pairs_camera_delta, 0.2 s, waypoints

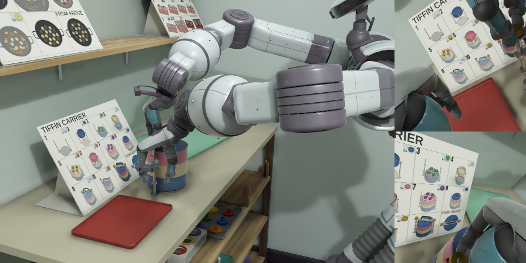R -140 24 1405, -2 96 28, -34 -27 90, 11, tips 20 36 153, 23 80 155, 9 54 83. L -120 135 1260, -2 96 29, 97 8 -22, 28, tips 21 -25 153, 22 -91 155, 9 -54 93. Base. Camera 635, 1 -96 -29

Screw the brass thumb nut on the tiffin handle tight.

R: position x=-1 y=+0 z=-1 rotation rx=+0.2 ry=+2.1 rz=+0.6 grip=+1 thumb thumb_x=+1 thumb_y=-1 thumb_z=+0 index index_x=+1 index_y=+0 index_z=+0 middle middle_x=+0 middle_y=+0 middle_z=+2 | L: position x=+1 y=-1 z=+0 rotation rx=+0.3 ry=-0.4 rz=+0.0 grip=+1 thumb thumb_x=+0 thumb_y=+0 thumb_z=+0 index index_x=+0 index_y=+0 index_z=+0 middle middle_x=+0 middle_y=+0 middle_z=+0 | base forward=+0 left=+0 turn_left=+0.0
